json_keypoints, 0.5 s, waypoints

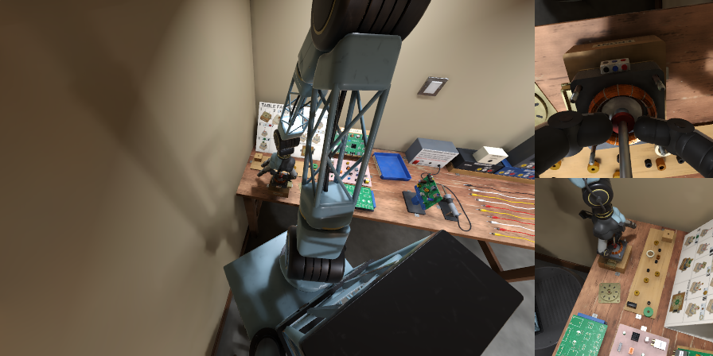R 465 -165 107, 9 -3 -100, 77 63 6, 17, tips 0 -22 158, 30 105 171, 0 19 161, -30 110 169. Base. Camera 5 167 836, 53 -29 -80, -49 -87 0
{"arm": {"points": [453.7, -162.1, 226.0, 450.7, -176.9, 105.5, 479.3, -153.6, 107.6], "thumb": [0.0, -21.7, 158.2], "index": [30.3, 105.2, 171.4], "middle": [0.0, 18.6, 160.6], "ring": [-30.3, 109.7, 168.9]}, "base": [0.0, 0.0, 0.000]}

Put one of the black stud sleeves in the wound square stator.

{"arm": {"points": [471.4, -180.9, 255.1, 465.6, -195.8, 134.5, 497.7, -172.4, 136.6], "thumb": [0.0, -22.4, 158.2], "index": [30.3, 123.9, 157.5], "middle": [0.0, 20.6, 160.5], "ring": [-30.3, 123.6, 157.8]}, "base": [0.1, 0.0, 0.000]}
